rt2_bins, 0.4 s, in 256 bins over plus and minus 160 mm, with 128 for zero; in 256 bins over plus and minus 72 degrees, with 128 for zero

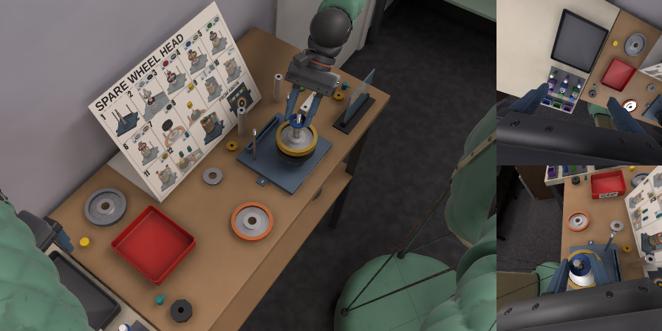R 526 8 1033, 0 65 -76, 100 0 0, 37. L 708 594 1186, 0 0 -100, 0 -100 0, 110. Camera 298 659 1903, 26 -47 -84, -88 -47 -1

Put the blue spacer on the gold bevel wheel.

0 128 128 100 128 128 128 191 128 128 128 128 128 128 0
